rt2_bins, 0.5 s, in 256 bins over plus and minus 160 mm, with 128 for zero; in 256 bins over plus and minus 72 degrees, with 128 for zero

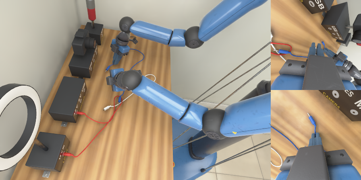R 581 -242 22, 20 22 -96, 75 -66 0, 3. L 580 -68 80, 46 -49 -74, 27 -72 64, 8. Base. Camera 482 405 731, -4 -56 -83, -99 -10 11

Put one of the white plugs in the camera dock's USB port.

0 121 119 125 128 128 127 254 122 113 132 114 123 128 255 128 128 128
